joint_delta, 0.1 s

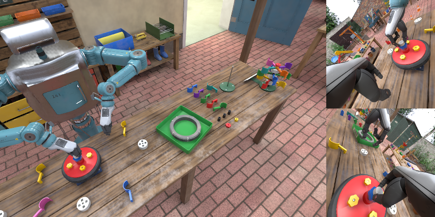R joints 88 41 -84 110 63 -57 28, 518 -80 154, 1 1 -100, 70 71 1, 8, tips 15 31 124, 15 63 125, 7 45 64. L joints 100 48 -92 118 64 -59 43, 506 119 193, 0 0 -100, -83 56 0, 22, tips 15 -21 124, 15 -73 125, 6 -44 74. Torso joints 242. Base. Camera 1161 55 946, -59 37 -72, 57 82 -4

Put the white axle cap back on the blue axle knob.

R488498494493490508498492t505539480i508463479m500501499 L500499500497502501497501t500500500i500500500m500500500 B500500500
